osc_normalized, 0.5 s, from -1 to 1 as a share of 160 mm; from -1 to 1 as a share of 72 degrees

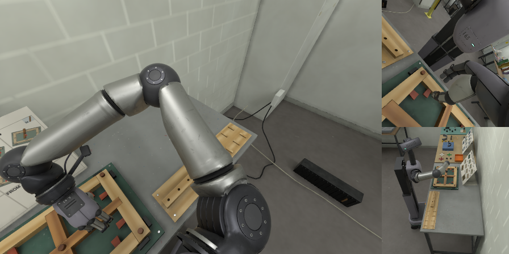R 332 -15 154, -1 -3 -100, -99 11 1, 31, tips 13 18 105, 20 61 105, 5 61 105, -9 34 56. Base. Head -56 48. Camera 95 -67 589, 37 -55 -74, -83 -56 0

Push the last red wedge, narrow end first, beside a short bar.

done
